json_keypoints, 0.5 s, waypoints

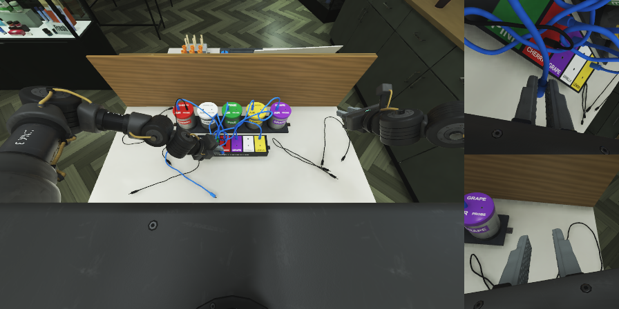R 517 -419 269, 80 0 -60, 19 -95 26, 28. L 444 57 106, 32 -54 -78, 35 -70 62, 12. Base. Head 0 63. Camera 114 0 707, 46 0 -89, 0 -100 0
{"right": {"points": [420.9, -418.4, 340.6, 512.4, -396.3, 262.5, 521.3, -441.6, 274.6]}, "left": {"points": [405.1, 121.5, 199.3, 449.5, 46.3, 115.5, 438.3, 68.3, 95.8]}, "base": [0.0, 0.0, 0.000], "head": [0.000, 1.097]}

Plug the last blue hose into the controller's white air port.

{"right": {"points": [421.0, -417.8, 341.3, 512.5, -395.7, 263.2, 521.4, -440.9, 275.3]}, "left": {"points": [397.4, 33.5, 195.7, 472.5, -21.8, 119.6, 475.4, -3.5, 111.7]}}
